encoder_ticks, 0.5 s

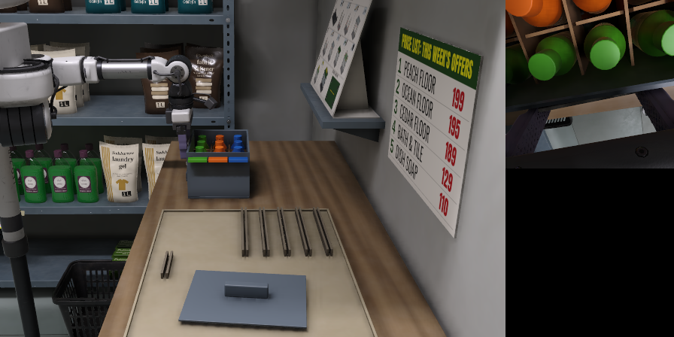R joints -110 94 88 109 -90 -88 0, 522 405 115, 4 8 -100, 0 -100 -8, 90. Torso joints 647. Base. Camera 668 -1063 587, 3 94 -34, 100 -3 1
802,3114,3051,3290,1028,1044,2050,90,647,0,0,2048

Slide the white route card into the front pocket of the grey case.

803,3095,3057,3266,1017,1045,2071,85,647,0,0,2048
